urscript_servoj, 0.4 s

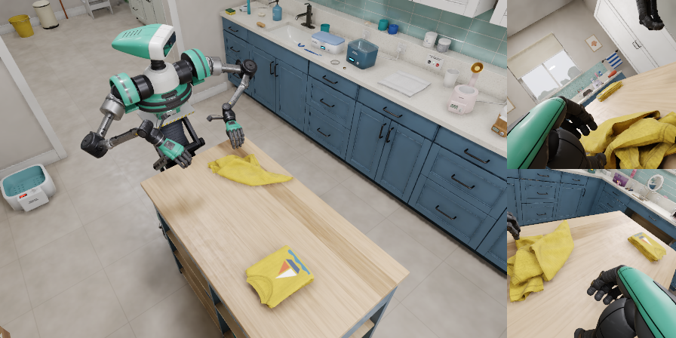R joints 56 53 -35 112 75 -77 24, 499 -156 170, -12 22 -97, 90 43 -1, 50, tips 15 14 125, 21 79 125, 4 79 125, -13 80 121, -27 82 109. L joints 47 72 -71 134 -21 -40 90, 484 130 81, 59 -24 -77, -72 27 -64, 34, tips 15 -23 125, 21 -71 125, 4 -72 125, -13 -72 122, -28 -74 109. Torso joints 260. Base. Camera 1639 -553 1200, -59 41 -69, 60 80 -5
servoj([0.9774, 0.9285, -0.6186, 1.9593, 1.3066, -1.3510, 0.4102]) # right
rq_move(122) # right
set_thumb([0.015, 0.014, 0.125]) # right
set_index([0.021, 0.079, 0.125]) # right
set_middle([0.004, 0.079, 0.125]) # right
set_ring([-0.013, 0.080, 0.121]) # right
set_little([-0.027, 0.082, 0.109]) # right
servoj([0.8187, 1.2492, -1.2367, 2.3304, -0.3690, -0.7010, 1.5749]) # left
rq_move(165) # left
set_thumb([0.015, -0.023, 0.125]) # left
set_index([0.021, -0.071, 0.125]) # left
set_middle([0.004, -0.072, 0.125]) # left
set_ring([-0.013, -0.072, 0.122]) # left
set_little([-0.028, -0.074, 0.109]) # left
set_torso([0.260])
set_base([0.000, 0.000, 0.0000])

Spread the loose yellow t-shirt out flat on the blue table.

servoj([0.9787, 0.9281, -0.6184, 1.9588, 1.3072, -1.3522, 0.4103]) # right
set_index([0.021, 0.080, 0.126]) # right
set_little([-0.028, 0.081, 0.110]) # right
servoj([0.8097, 1.1948, -1.2500, 2.2591, -0.4106, -0.6833, 1.5912]) # left
rq_move(164) # left
set_thumb([0.015, -0.022, 0.124]) # left
set_middle([0.004, -0.071, 0.125]) # left
set_ring([-0.013, -0.073, 0.122]) # left
set_base([0.000, 0.000, 0.0001])
